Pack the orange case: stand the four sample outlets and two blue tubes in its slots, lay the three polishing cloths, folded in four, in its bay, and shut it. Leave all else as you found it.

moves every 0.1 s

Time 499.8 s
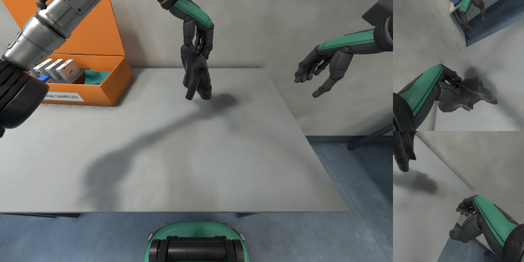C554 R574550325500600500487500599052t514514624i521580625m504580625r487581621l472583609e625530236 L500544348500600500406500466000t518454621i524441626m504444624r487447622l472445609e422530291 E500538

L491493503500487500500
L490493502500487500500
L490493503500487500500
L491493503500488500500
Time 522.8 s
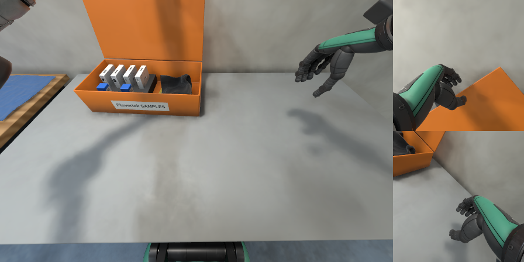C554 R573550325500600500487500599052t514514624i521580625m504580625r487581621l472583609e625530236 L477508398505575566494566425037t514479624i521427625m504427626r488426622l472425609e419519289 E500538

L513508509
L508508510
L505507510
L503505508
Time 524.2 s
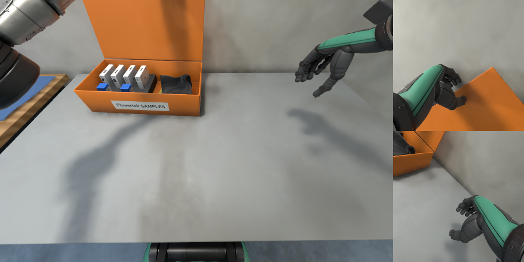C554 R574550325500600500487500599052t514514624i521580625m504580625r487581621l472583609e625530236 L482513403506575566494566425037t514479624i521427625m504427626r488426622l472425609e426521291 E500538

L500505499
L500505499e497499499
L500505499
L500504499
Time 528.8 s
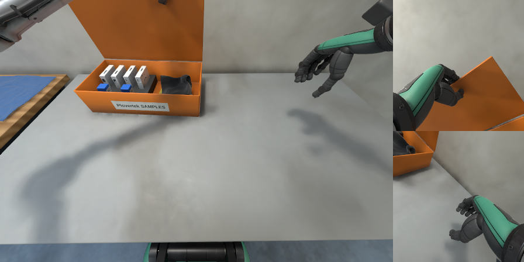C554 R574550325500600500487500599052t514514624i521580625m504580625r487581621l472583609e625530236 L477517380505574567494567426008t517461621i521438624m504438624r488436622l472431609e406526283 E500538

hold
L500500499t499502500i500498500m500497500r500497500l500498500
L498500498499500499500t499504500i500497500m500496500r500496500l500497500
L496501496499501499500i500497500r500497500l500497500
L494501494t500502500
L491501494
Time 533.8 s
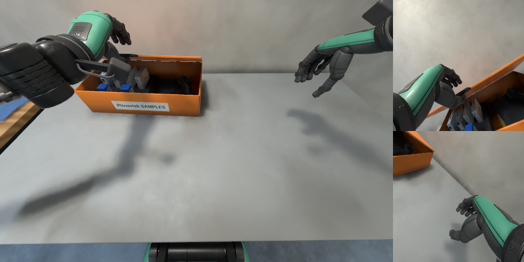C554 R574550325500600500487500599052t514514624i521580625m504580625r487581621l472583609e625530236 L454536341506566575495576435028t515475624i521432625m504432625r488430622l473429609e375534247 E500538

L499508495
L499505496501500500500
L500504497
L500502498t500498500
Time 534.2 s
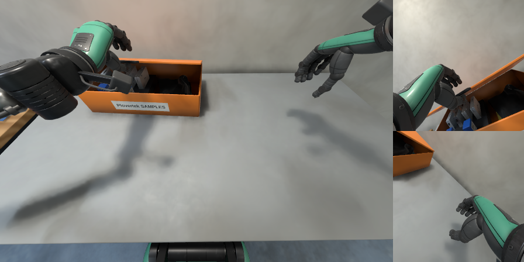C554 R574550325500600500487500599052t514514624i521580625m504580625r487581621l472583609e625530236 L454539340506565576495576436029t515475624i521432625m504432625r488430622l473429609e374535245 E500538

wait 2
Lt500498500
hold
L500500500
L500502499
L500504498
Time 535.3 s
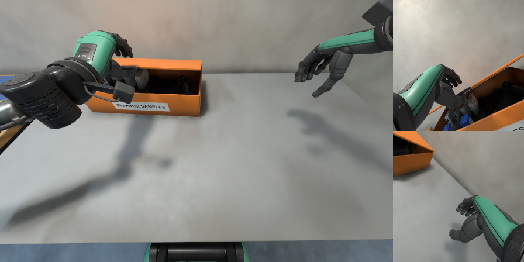C554 R574550325500600500487500599052t514514624i521580625m504580625r487581621l472583609e625530236 L453543338506565576495576436028t515475624i521432625m504432625r488430622l473429609e374536243 E500538

L500513496
L500513496
L500513497e499499498
L500513497
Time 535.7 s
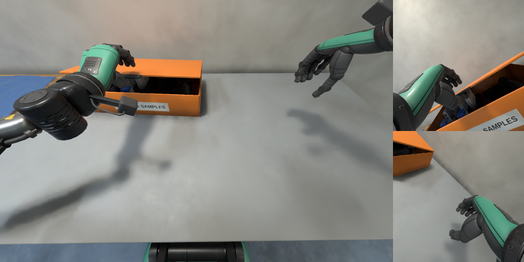C554 R574550325500600500487500599052t514514624i521580625m504580625r487581621l472583609e625530236 L453548337506565576495576436028t515474624i521432625m504432625r488430622l473429609e373536242 E500538

L500512497501500500500
L500513497t499499500
L499513498
L499512499
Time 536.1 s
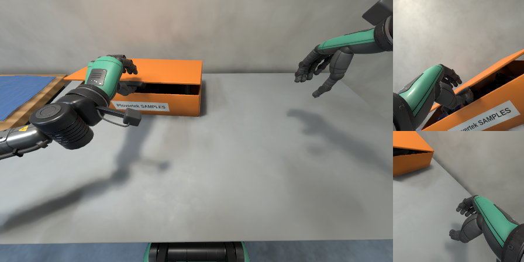C554 R574550325500600500487500599052t514514624i521580625m504580625r487581621l472583609e625530236 L453554336507564577495577436028t515475624i521432625m504432625r488430622l473429609e373537242 E500538

L500511499t500499500
L500509499
L500506499
L500503499
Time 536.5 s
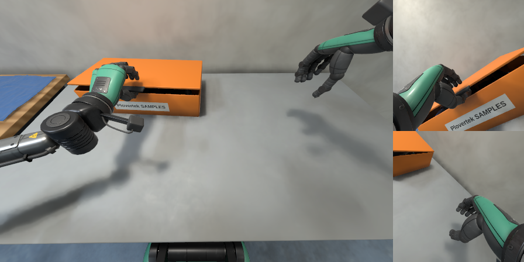C554 R574550325500600500487500599052t514514624i521580625m504580625r487581621l472583609e625530236 L453557335506564577495577436028t515475624i521432625m504432625r488430622l473429609e373538241 E500538

hold
hold
Lt501499500
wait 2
L500501500
L500503500t500498500
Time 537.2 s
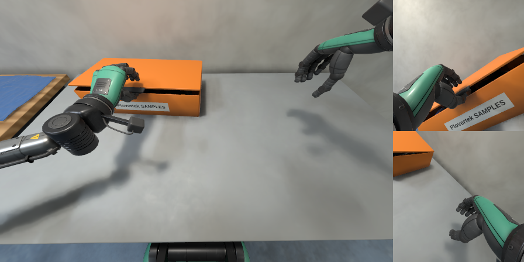C554 R574550325500600500487500599052t514514624i521580625m504580625r487581621l472583609e625530236 L453558335507564577495577436029t515475625i521432625m504432625r488430622l473429609e373539241 E500538

L500504500
L500504500
L500503500
L500504499
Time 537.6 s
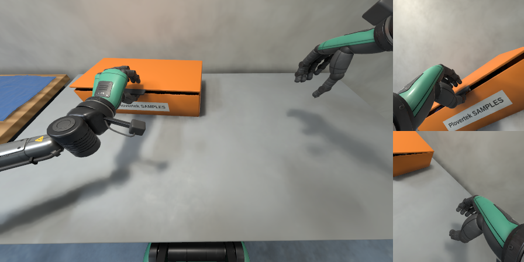C554 R574550325500600500487500599052t514514624i521580625m504580625r487581621l472583609e625530236 L453560335507564577495577436028t515475625i521432625m504432625r488430622l473429609e374539242 E500538

L500504499t501498499
L500504500
L500504500499500501500t500500499
L500505500t499502500
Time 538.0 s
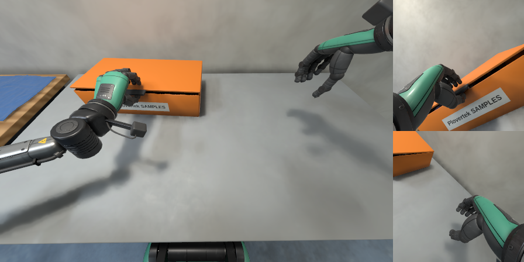C554 R574550325500600500487500599052t514514624i521580625m504580625r487581621l472583609e625530236 L453562335506564576494576436027t516473624i521432625m504432625r488430622l473429609e374540242 E500538

L500505499
L500504499
L500504500
L500504500
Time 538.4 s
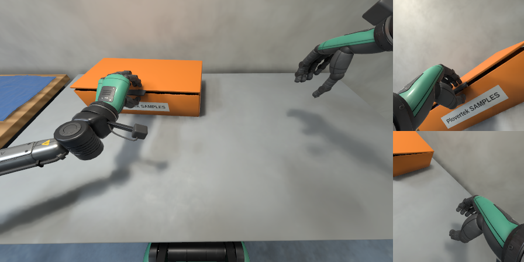C554 R574550325500600500487500599052t514514624i521580625m504580625r487581621l472583609e625530236 L453563335506564576494577436029t515475624i521431625m504431625r488430622l473429609e374540242 E500538

L500505500
L500506500
L500507500i501500500
L500499501
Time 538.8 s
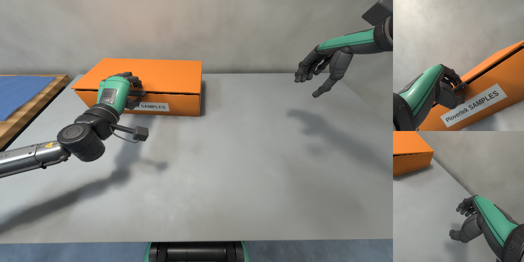C554 R573550325500600500487500599052t514514624i521580625m504580625r487581621l472583609e625530236 L453564335506564577494577436031t515475624i521430625m504429626r488430622l473429609e374541242 E500538

L500498501i501502500m500503499
Lm500504499
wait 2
Li499501500
hold
L501502500i499502500
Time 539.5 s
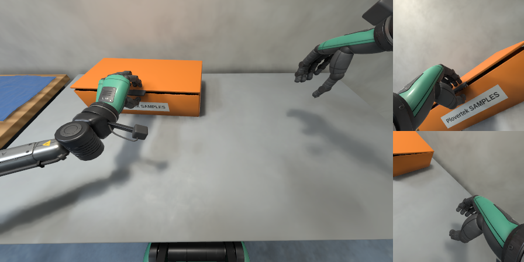C554 R574550325500600500487500599052t514514624i521580625m504580625r487581621l472583609e625530236 L453563335506564576494577436029t515475624i521431625m504431625r488430622l473429609e374540242 E500538

L501503500
L500504500m500503499
L500505500
L500505500
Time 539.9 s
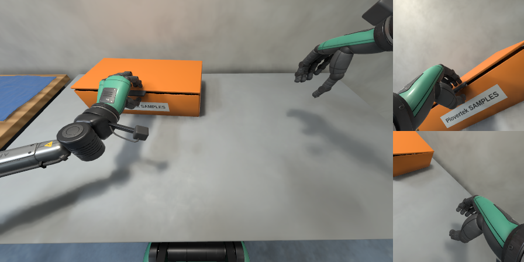C554 R573550325500600500487500599052t514514624i521580625m504580625r487581621l472583609e625530236 L453564335506564577494577436030t515475624i521431626m504430625r488430622l473429609e374541242 E500538

L500505500i501502500m500504500
L500506501
L500507501
L500507501m500505499
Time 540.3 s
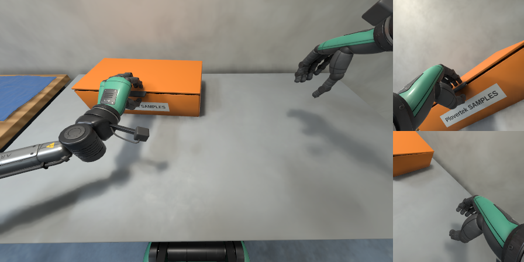C554 R573550325500600500487500599052t514514624i521580625m504580625r487581621l472583609e625530236 L453565335506564577494577437030t515475624i521430626m504430626r488430622l473429609e374541242 E500538

L500507501i500503499
L500507501m500506499
hold
L500507501
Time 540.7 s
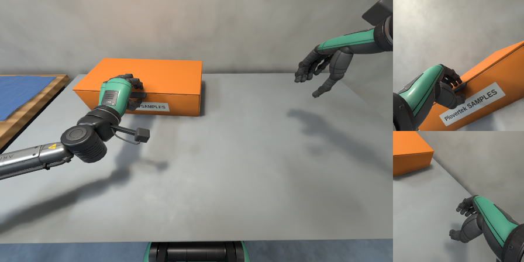C554 R573550325500600500487500599052t514514624i521580625m504580625r487581621l472583609e625530236 L453565335506564577494577437030t515475624i521431625m504430626r488430622l473429609e374541242 E500538

L500507501
L500508501
L500509501
L499510501m500507498
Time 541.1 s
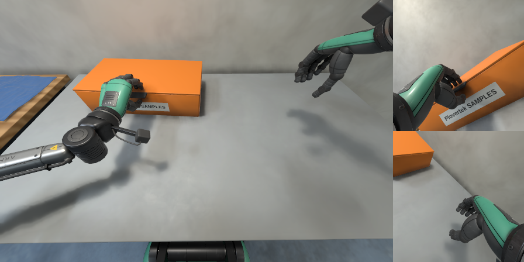C554 R573550325500600500487500599052t514514624i521580625m504580625r487581621l472583609e625530236 L453566335506563578494578437031t515475624i521430626m504429626r488430622l473429609e374542243 E500538

Li499504499
L499511502m501509498
L499511502
L500512502i500506499m501510498
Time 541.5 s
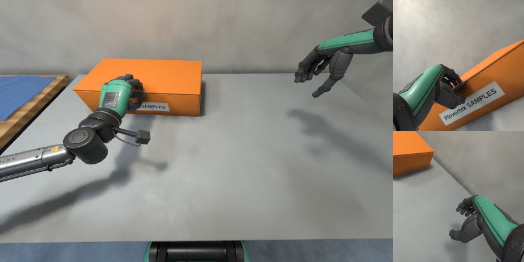C553 R573550325500600500487500599052t514514624i521580625m504580625r487581621l472583609e625530237 L453566335506562578494578438032t515475624i521429625m504428626r488430622l473429609e374542243 E500538

L500513502m501511497
L500501502500500500500m501512497
L500500502498500500500i500507499
L500501502i500508499m500513497
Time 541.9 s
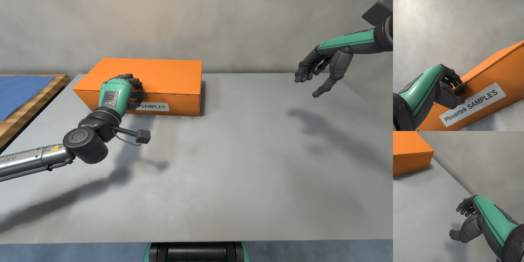C554 R573550325500600500487500599052t514514624i521580625m504580625r487581621l472583609e625530236 L453565335505562578494578438028t515475624i521433625m504432625r488430622l473429609e374542242 E500538

hold
Li500504499m500509498
Li500503499
L500500501500500500500m500508498
Li500502500
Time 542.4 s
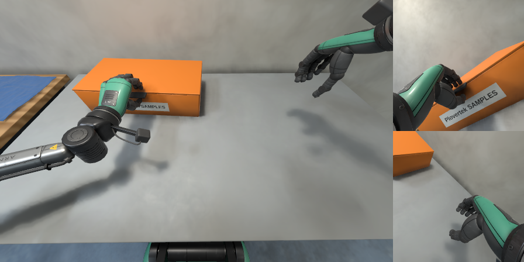C554 R573550325500600500487500599052t514514624i521580625m504580625r487581621l472583609e625530236 L453565335505562578494578438027t515475624i521434625m504433625r488430622l473429609e374542242 E500538

Li500501500
L499502499m501505498
Li500499500m501504498
L500500500500500500500i500498500m501503498
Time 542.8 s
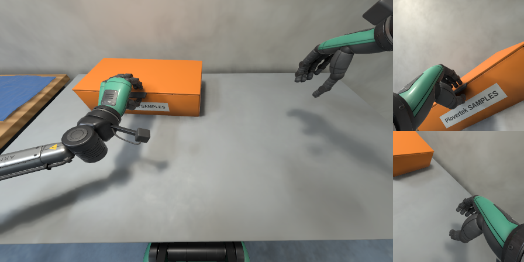C554 R573550325500600500487500599052t514514624i521580625m504580625r487581621l472583609e625530236 L453565335505562578494579438026t515475624i521434625m504435625r488430622l473429609e374542242 E500538

hold
Li500498500m500502499
Lm499500500
Lt500501500i500498500m499499500l500499500
L500501499498500500500t500502500i500497500m499496501r500498500l500498500
